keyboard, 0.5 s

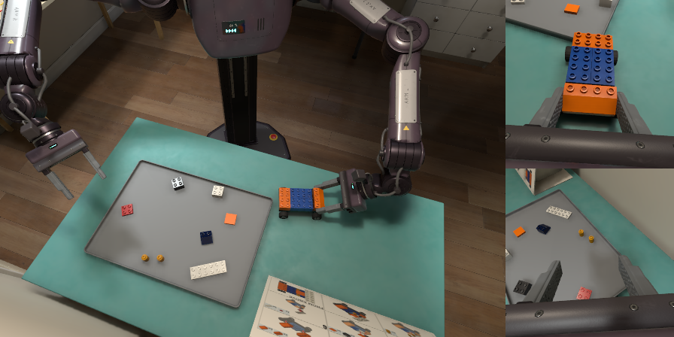R -401 605 317, 50 64 -58, -76 0 -65, 72. L 197 758 350, -80 61 2, 3 0 100, 63. Base. Camera 807, 0 86 51, 100 0 0

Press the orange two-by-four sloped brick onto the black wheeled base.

R> w1 L> d1 r7 x11
